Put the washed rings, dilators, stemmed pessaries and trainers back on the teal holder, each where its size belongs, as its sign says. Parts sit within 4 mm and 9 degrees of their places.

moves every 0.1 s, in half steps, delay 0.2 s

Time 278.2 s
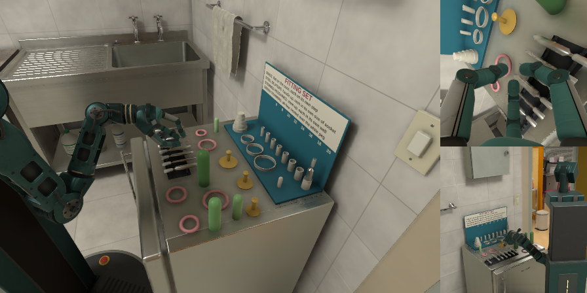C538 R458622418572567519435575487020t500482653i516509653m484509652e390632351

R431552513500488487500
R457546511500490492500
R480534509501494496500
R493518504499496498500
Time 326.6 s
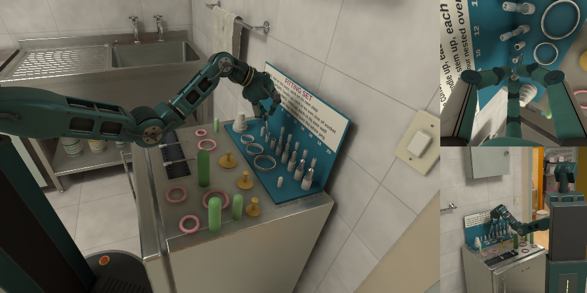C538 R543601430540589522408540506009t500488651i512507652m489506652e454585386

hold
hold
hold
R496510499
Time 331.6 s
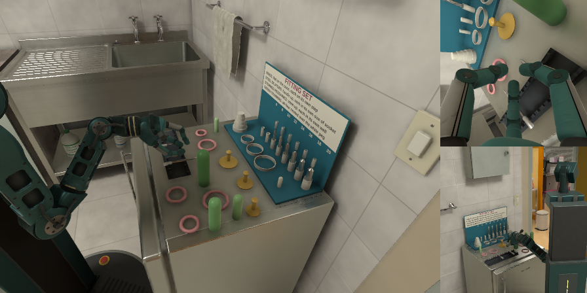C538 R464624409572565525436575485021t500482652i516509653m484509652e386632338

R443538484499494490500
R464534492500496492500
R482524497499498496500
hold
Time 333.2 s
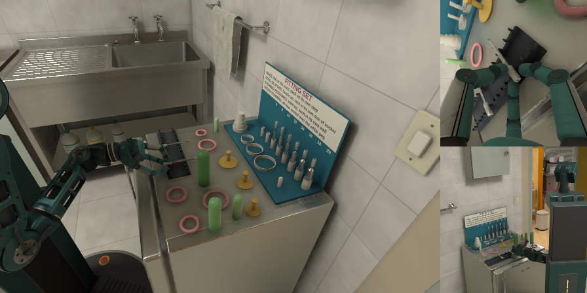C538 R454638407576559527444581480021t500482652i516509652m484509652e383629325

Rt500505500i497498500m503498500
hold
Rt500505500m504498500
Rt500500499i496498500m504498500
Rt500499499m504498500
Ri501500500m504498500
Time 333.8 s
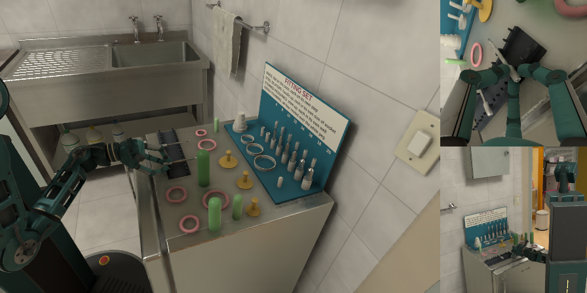C538 R454638407576559527445581480014t500486653i513508652m487508652e383629325

Rt500502500i498499499m502499499
Rt500504499i497498498m503498498
R500492500
R498476501
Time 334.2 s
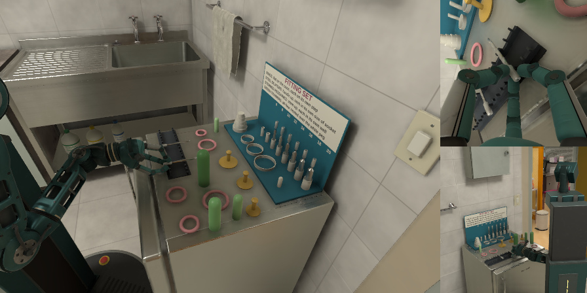C538 R454638407576559527444581480012t500485652i513507652m489507653e383629325

R503454501
R509436503
R519424507
R528420510
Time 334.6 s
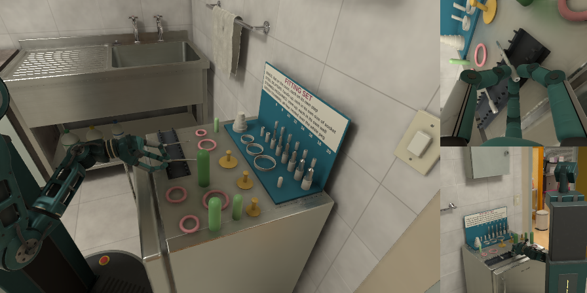C538 R455632407576559527444581480010t500488651i512507652m489506652e384630328

R543424516501502502500
R561436521501502504500
R580452527500504508500
R594464531502504512500
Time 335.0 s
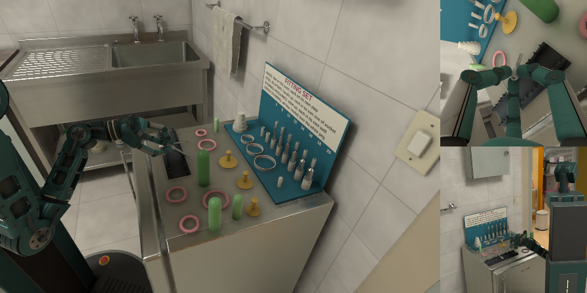C538 R462616410575560527443580481010t500488651i512507652m489506652e388632343

R599474536505504515500
R603482535506506519500
R603484535505508522500
R604484537505508523500
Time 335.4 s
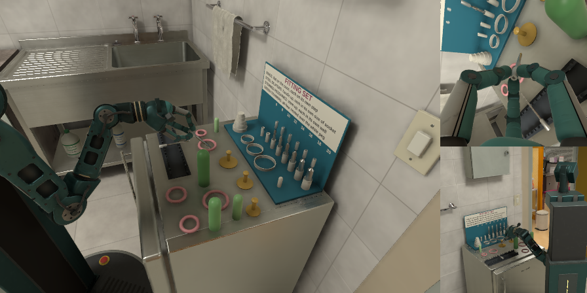C538 R484609418569568526434573485010t500488651i512507652m489506652e403629363

R602484537507508523500
R602484537507508523500
R604484537505508523500
R604484537505508523500
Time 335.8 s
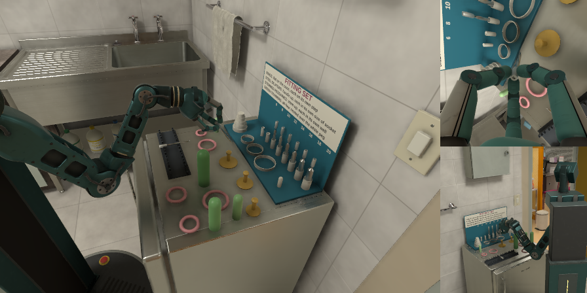C538 R503606424560576525423563491010t500488651i512507652m489506652e424618378

R601486535507508521500
R602488537506508519500
R596490537505506515500
R582496535504504511500
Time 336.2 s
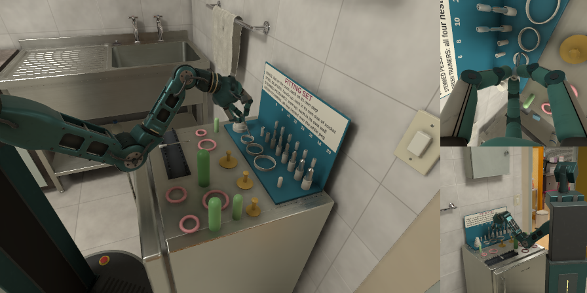C538 R525602432548584525413550498010t500488651i512507652m489506652e442600386

R565504528502504508500
R545510522
R525512513503502501500
hold
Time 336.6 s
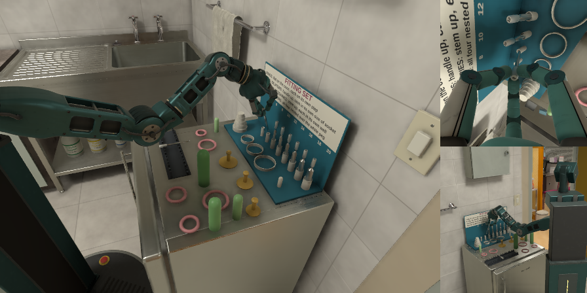C538 R541601438541588525409542501010t500488651i512507652m489506652e452585389

hold
hold
hold
hold
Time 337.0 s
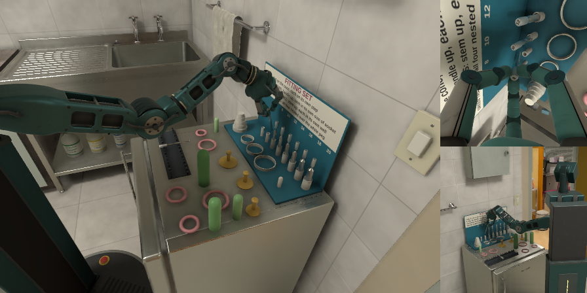C538 R543603439541587526409542502010t500488651i512507652m489506652e453584390

R501502502
hold
hold
R498498501
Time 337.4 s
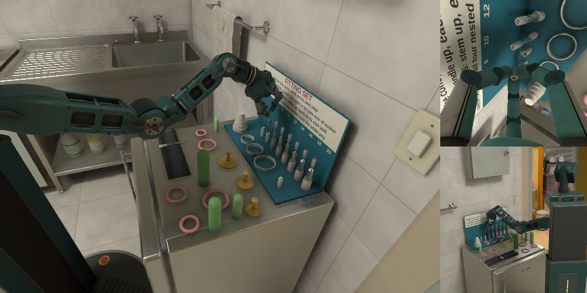C538 R543603439541587526409542502010t500488651i512507652m489506652e453583390

hold
R498500501
R492506500
R484514501
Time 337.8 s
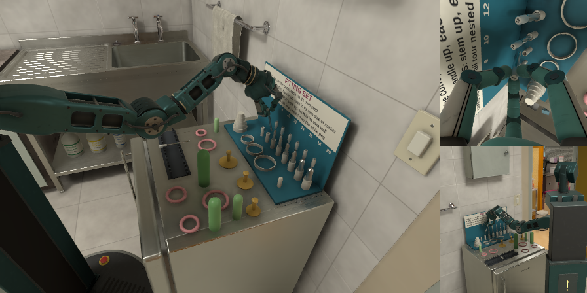C538 R543603440541587526409542502010t500488651i512507652m489506652e452584390

R486520502
R494522506
R506516511
R515512514
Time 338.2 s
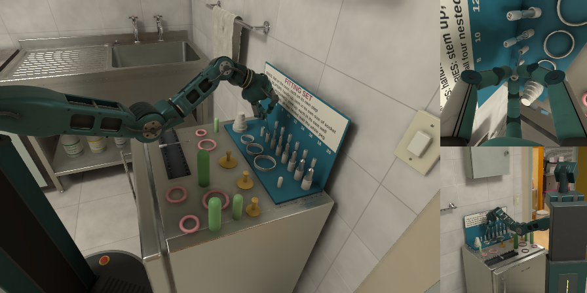C538 R540606440541587526409542502010t500488651i512507652m489506652e450587390

R522502516
R522502518
R525508519
R522516518
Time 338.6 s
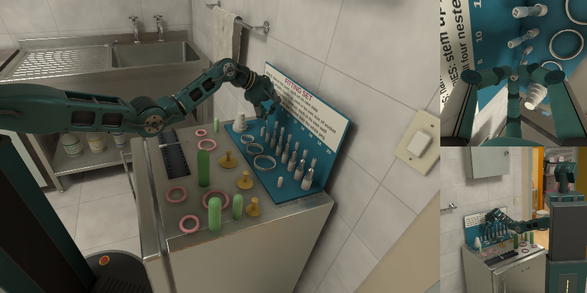C538 R545608444541588526409542502010t500487651i512507652m489506652e453581392

R517524514i498498499
R509528508
R503518503
Rt500502499i498498499m502498498
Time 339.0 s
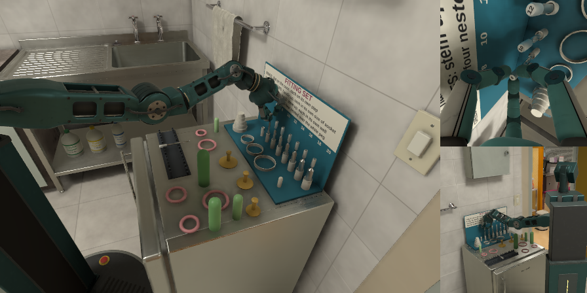C538 R548613447541588526409542502010t500487652i512507652m489507652e455574393

Ri499498500m502498499
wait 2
Ri499498499m502497498
R502502499
Ri499498499m502497498
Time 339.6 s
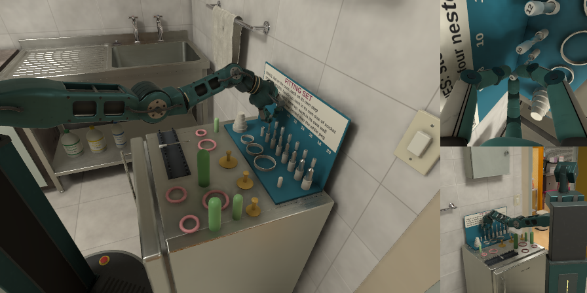C538 R548613447541587526409542502010t500487652i512507652m488507652e455574393

R502500499m502497499
Rm502497499
Ri499499500m502497499
Ri499499500m502497499
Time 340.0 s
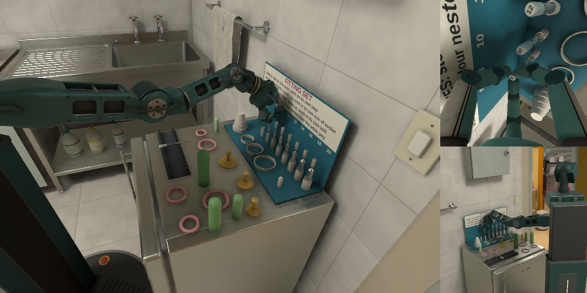C538 R548613447541587526409542502011t500487652i512507652m488507652e455573393

Rt500501499i500499500m501499499
Rt500499500m500500499
Ri501500500m499501500
Rt500498500i502501500m498501500
Rt500498500i503501500m498501500
Rt500497500m498501500
Rm498501500
Rt500498500i501501500m498501500
R497490499t500498501i501501501
R494474495
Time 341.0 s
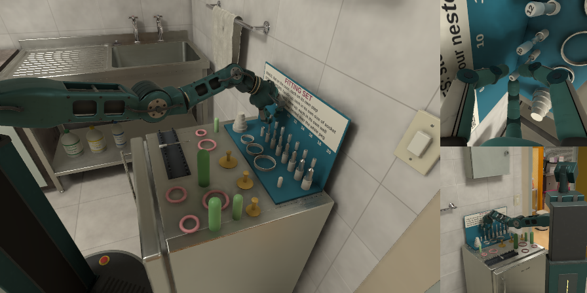C538 R548613447541587526409542502018t500483652i515508652m485509652e455573393

R483462493499498498500i501501501
R467460489499498496500
R444474488498498492500
R422488487497496490500
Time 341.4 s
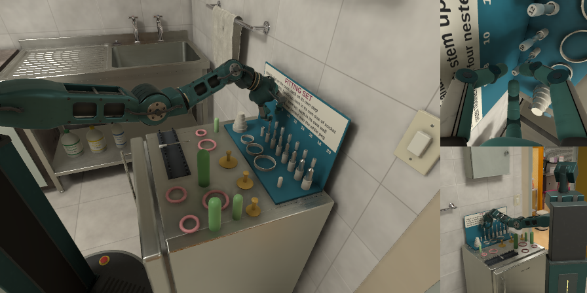C538 R546608446542587526410543501021t500481653i516509653m484509652e453580392

R405502484496496489500
R394510483496496487500
R388518483496496487500
R388522483495496485500
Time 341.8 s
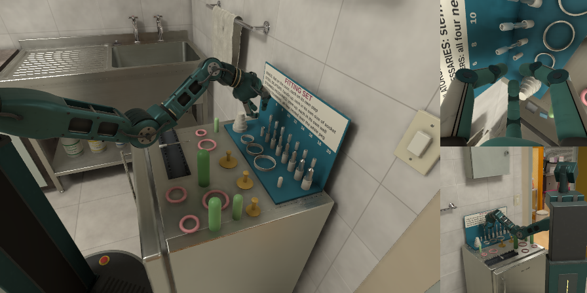C538 R529606442548584526413550498021t500481653i516509653m484509652e440600389

R388524483495496485500
R386526484496494487500
R388526483496494487500
R388530483496496487500
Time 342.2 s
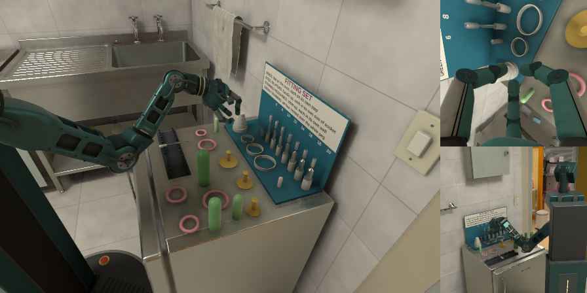C538 R506610439556579525420559494021t500481653i516509653m484509652e421616383

R388532485496496487500
R388532485495496485500
R390532484495496485500
R390534484496494487500
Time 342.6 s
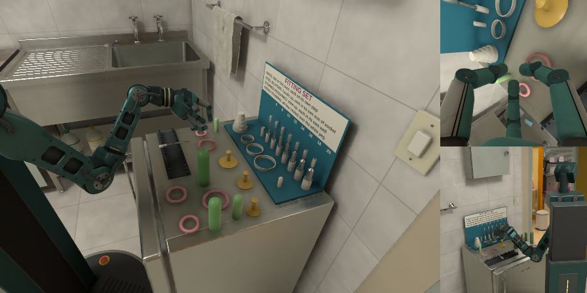C538 R482616435563573525426567490021t500481653i516509653m484509652e404627372

R391536486496494487500
R391540486495496485500
R396540489495496485500
R405542490496494487500
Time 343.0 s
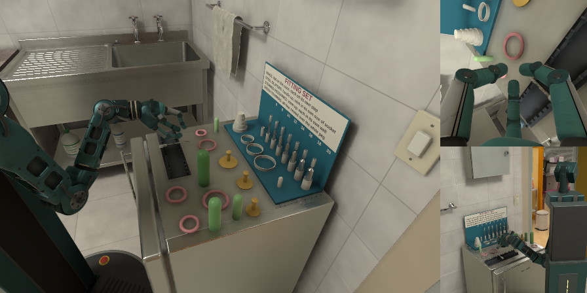C538 R459623431570567526434574485021t500481653i516509653m484509652e392631357

R424540492496494489500
R451538499497496490500
R476530503498498492500
R490518503
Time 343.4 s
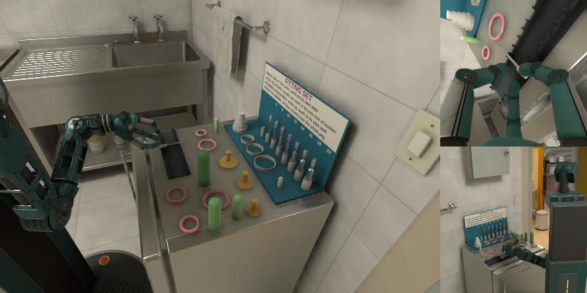C538 R441630429575560526443580481021t500481653i516509653m484509652e389632348

hold
hold
hold
hold
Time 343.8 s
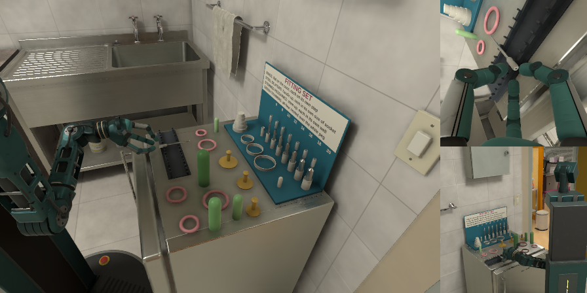C538 R439634429576559526445581480021t500481653i516509653m484509652e389632347

hold
hold
R499498503
hold
R500500500
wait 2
R509508503
R523516507
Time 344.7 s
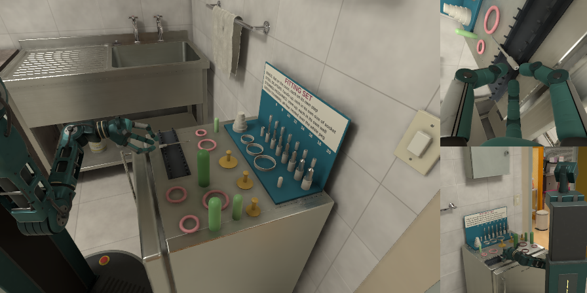C538 R439633429576559526445581480021t500481653i516509653m484509652e389632347

R530522509501498502500
R530522509
R521516506
hold
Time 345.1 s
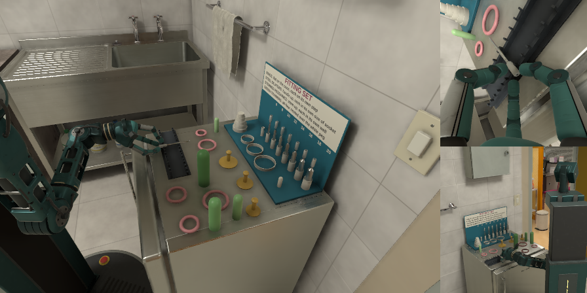C538 R445638431576560527444580480021t500481653i516509653m484509652e389632348

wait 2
Rt500502500i498499500m501500501
Rt500506500i495497500m504498501
Rm504498500
Rt500506500i495497500m505497500
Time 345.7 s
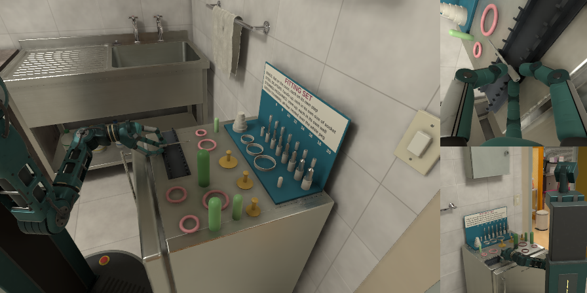C538 R446638431576559527444580480019t500482653i515509653m484509653e389632348

Rt500501500i495497500m505497500
Rt500502499i498499499m502499499
Rt500504498i496497497m504498497
R502488499
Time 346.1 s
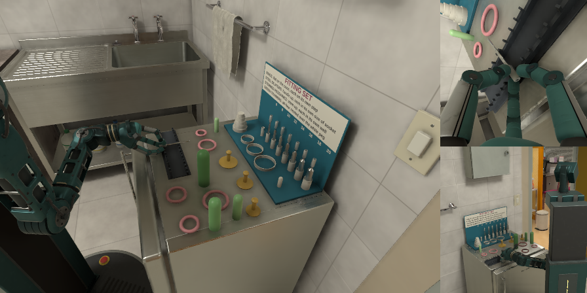C538 R446638431576559527444580480012t500486653i512507654m488507654e389632348

R500470500
R503448501
R510432505
R523422507
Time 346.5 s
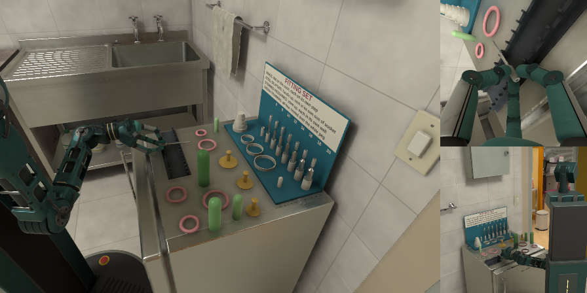C538 R446632432576560527444580480009t500488652i511506652m488507652e389632349

R533420511t500501499
R550428514
R568440516499498504500
R587456517499496509500
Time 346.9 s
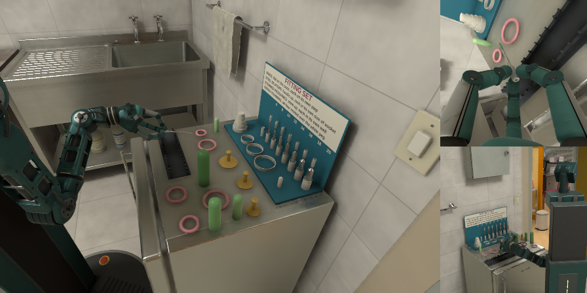C538 R451618433575560527444580480009t500488652i511506652m488507652e391631359

R600468519499496511500
R607478519497496511500
R608482518498494513500
R608484518497494516500
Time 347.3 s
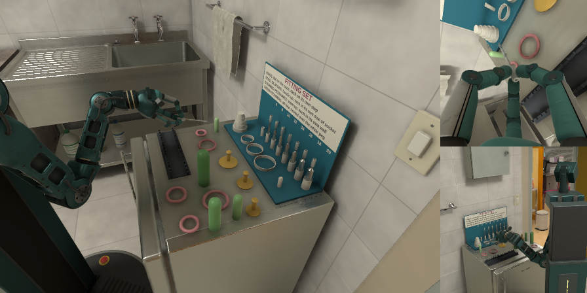C538 R470610437571565528439576478009t500488652i511506652m488507652e401627372

R607484519497494518500i496499498
R608484518498494520500
R608486518496494520500i496499498
R609484520495494518500i496499498
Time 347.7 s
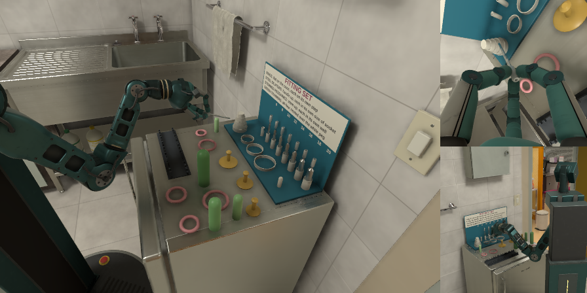C538 R493606441561574529432568473009t500488652i511506652m488507652e418619382

R607484521497494518500i496499498m504498498
R607486519499494517500i496499498m504499498
R607488519498494515500i496499499
R598492519497496511500t500501500i496499499
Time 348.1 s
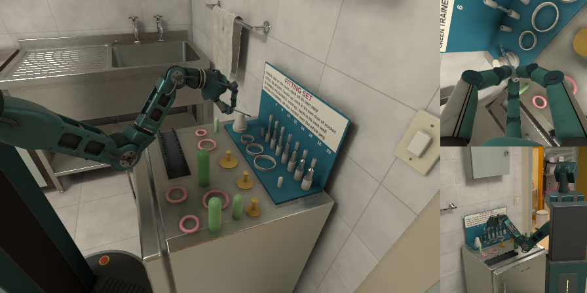C538 R515603446549582529424557468009t500488652i511506652m488507652e437603388

R586498521499498509500i496499498m504499498
R563504520500498506500i495499498m504499498
R541510517i495499498m504499499
R518510511i496499498m504499498
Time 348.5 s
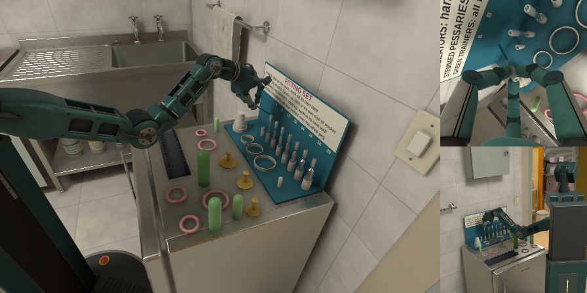C538 R535601449542586529421550465010t500488652i511506652m488507652e450586391

Ri496499498m504499498
R500500500500500500500i495499498m505499498
Ri496499499m504499499
R500500500i496499499m504499499
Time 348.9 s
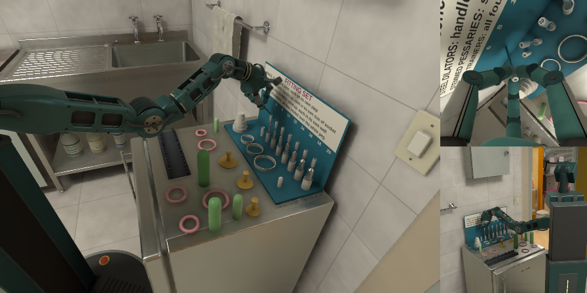C538 R539602451541586529421549464009t500488652i511506652m488507652e451584391

Ri496499499m504499499
hold
Ri497498498
Rm503498498
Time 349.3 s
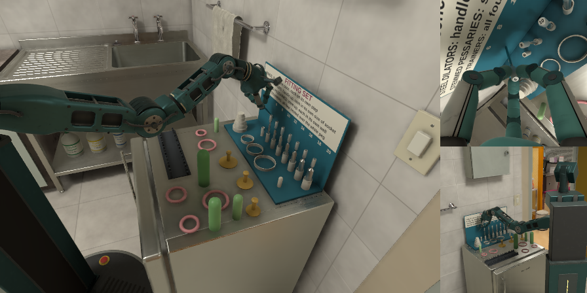C538 R539602451541587529421549464009t500488652i511506653m488507653e451584391

hold
Ri498499499m502499499
hold
hold
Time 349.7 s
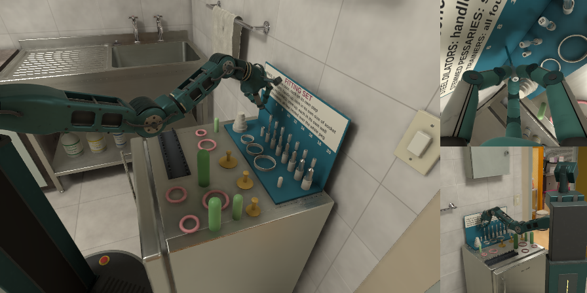C538 R539602451541587529421549464009t500488652i511506652m488507652e451584391

R496500499497500505500
R493498498495500510500
R491498499490500516500
R489502497487500519500
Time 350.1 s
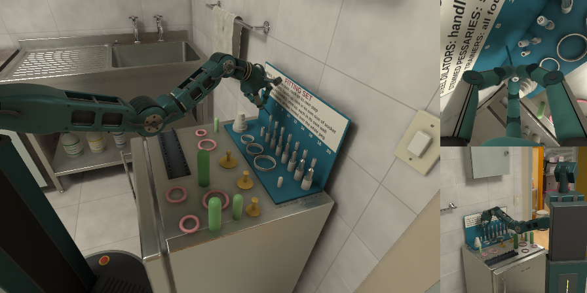C538 R538602451538588527419546463010t500488652i511507652m488507653e452582392

R487504498488500521500
R487508498488500521500
R491508497488500516500
R493508498491500511500
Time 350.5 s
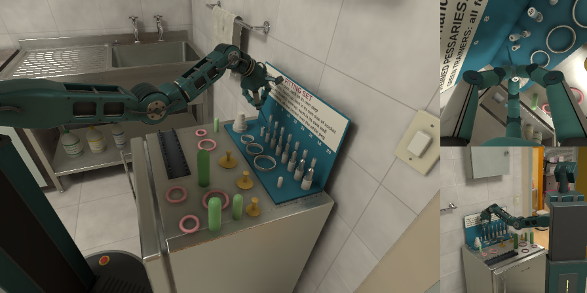C538 R535604450524595519413530460010t500488652i511507652m488507653e455572394

R496504499496500508500
hold
hold
R499500498
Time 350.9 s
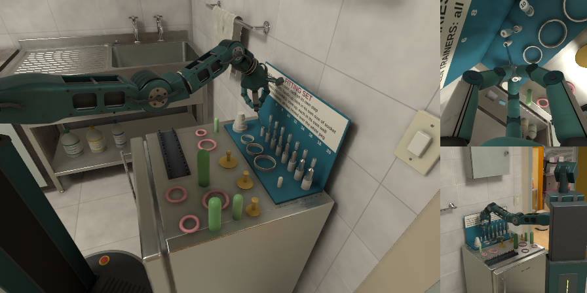C538 R534605450519597515412523459010t500488652i511507652m488507653e456566395

hold
hold
R505508503
R508516506
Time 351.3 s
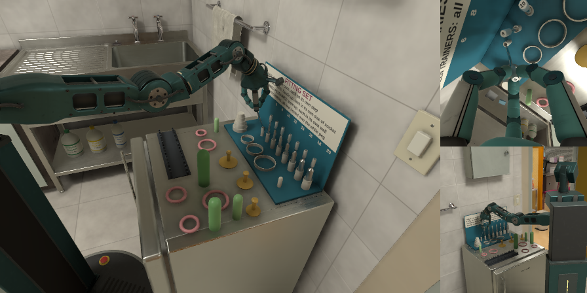C538 R534605450519597515412523459010t500488652i511507652m488507653e456567395

R513520507501500497500
R513516508503500495500
R516508510506500492500
R516502512508500487500
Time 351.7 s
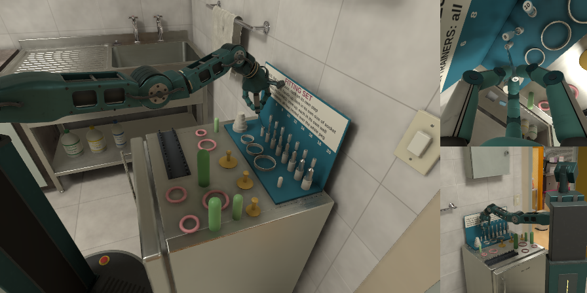C538 R536608451520597516412525459009t500488652i511506652m488507652e456564396

R521502512511500482500
R524506516512500479500
R524512516513500481500
R521516514511500482500
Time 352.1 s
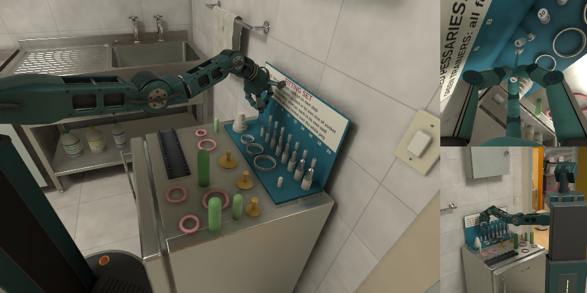C538 R541608454531592523416538461010t500488652i511506652m488507652e455569395

R516524510508500485500
R508526506505500490500
R505518503
R503506501
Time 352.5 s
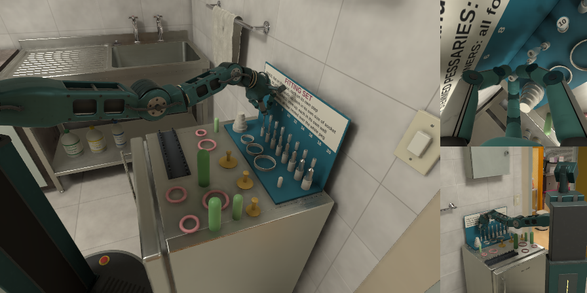C538 R544613457540587528420548464010t500487653i511506652m488507652e454573394

hold
hold
hold
hold
Rt500501500i500499500m501499500
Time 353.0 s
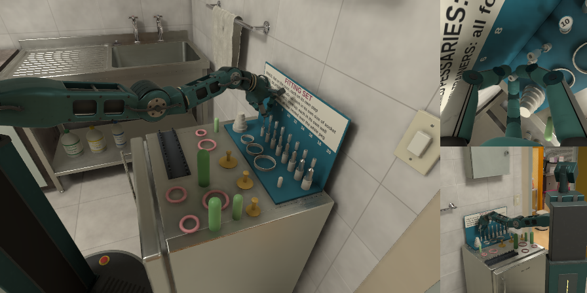C538 R545614457540587529420549464010t500487653i511506652m488507652e454573394

Rt500499500m501500500
Ri501501500m499500500
Rt500498500i502501500m498501500
Rt500498500i502501500m498501500
Rt500497500i503502500m497502500
Rt500493500i506504500m494504500
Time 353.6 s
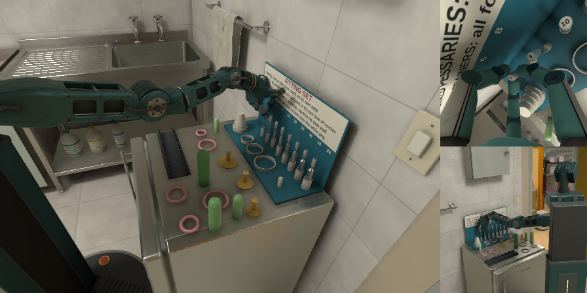C538 R545614457541587529421549464014t500485653i513507652m486508653e454573394

Rt500494499m495503500
hold
hold
hold
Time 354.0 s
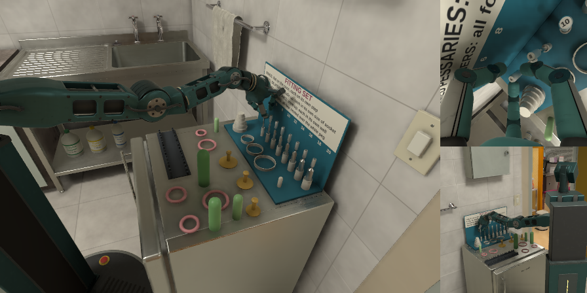C538 R545614457541587529421549464027t500478652i518511652m481511653e454573394

hold
R497492499
R494476495
R485466486501502502500
R471472469497504505500
R455492449495506510500
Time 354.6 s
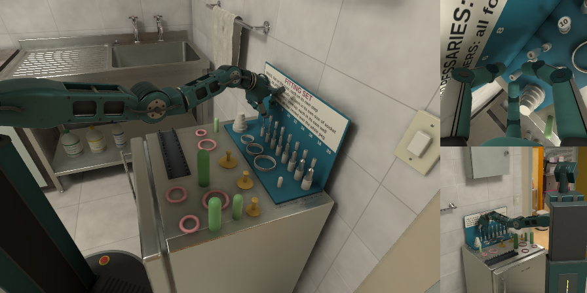C538 R544610456541587529420549464028t500478652i519511652m481511653e453577394

R439514433493510517500
R431530421489514524500
R431536419486518528500
R432538419486518528500
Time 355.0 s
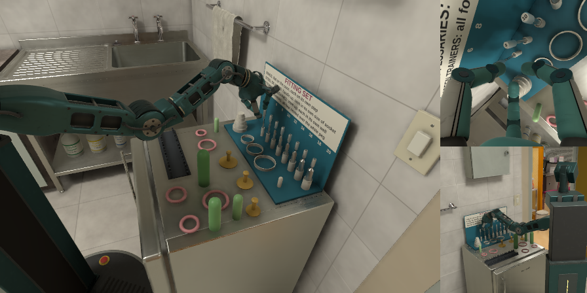C538 R533610445534591523414540468028t500478652i519511652m481511653e448591389

R431538419488518527500
R434538424487516525500
R442536430490514522500
R455534445492510515500
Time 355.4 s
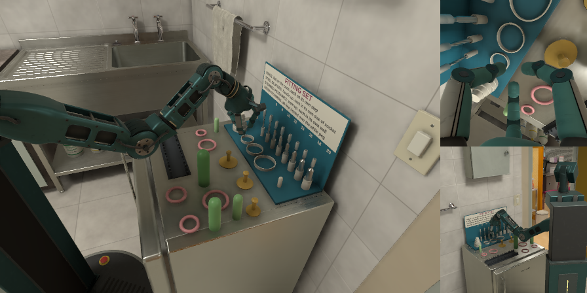C538 R518618427519598512405521476028t500478652i519511652m481511653e444601384

R470534463495506510500
R483526480496504508500
R493512492
R499502498498500501500
